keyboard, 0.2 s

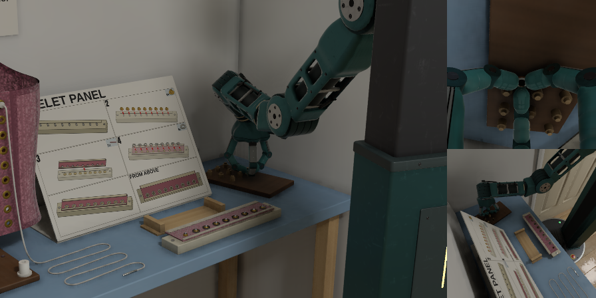R 80 625 1770, 0 100 0, -80 0 -60, 10, tips 0 -13 137, 12 7 137, -12 7 137. Base. Camera 1391, 1 30 95, 100 -3 0

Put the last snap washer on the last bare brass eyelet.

> a4 r24 s10 q4 x10
